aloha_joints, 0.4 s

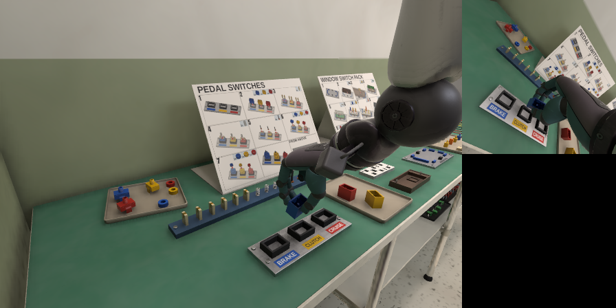R joints 37 40 0 140 -10 -46 -11, 369 -197 88, 9 -18 -98, 94 -32 14, 17, tips 15 32 124, 24 64 125, 6 64 125, -10 42 56, -22 42 51. Torso joints 763. Base. Camera 265 191 330, 50 -78 -36, -84 -54 0
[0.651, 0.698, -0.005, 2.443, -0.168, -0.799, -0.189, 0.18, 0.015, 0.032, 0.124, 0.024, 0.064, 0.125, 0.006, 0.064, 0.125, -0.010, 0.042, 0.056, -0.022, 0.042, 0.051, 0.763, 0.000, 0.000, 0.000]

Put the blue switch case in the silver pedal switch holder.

[0.406, 0.828, 0.050, 2.455, 0.192, -0.977, -0.246, 0.02, 0.017, 0.052, 0.117, 0.022, 0.052, 0.121, 0.005, 0.053, 0.120, -0.010, 0.042, 0.057, -0.022, 0.042, 0.051, 0.763, 0.000, 0.000, 0.000]
